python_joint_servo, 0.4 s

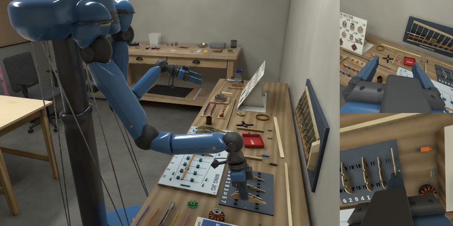R joints 12 22 78 -1 -85 4, 615 -331 56, 25 -7 -97, -27 -96 0, 2. L joints 33 -15 144 34 -66 -28, 468 330 310, 94 0 -34, 0 -100 0, 94. Torso joints 732. Base. Camera 403 -1171 752, -7 92 -40, 100 6 -2
right.servo_j([0.206, 0.383, 1.362, -0.015, -1.482, 0.062])
right.gripper.move(0.002)
left.servo_j([0.574, -0.266, 2.514, 0.594, -1.157, -0.482])
left.gripper.move(0.094)
torso.move(0.732)
base.move(0.000, 0.000, 0.000)

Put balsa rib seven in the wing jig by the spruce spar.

right.servo_j([0.111, 0.292, 1.623, -0.040, -1.656, 0.150])
right.gripper.move(0.000)
left.servo_j([0.577, -0.266, 2.514, 0.596, -1.157, -0.483])
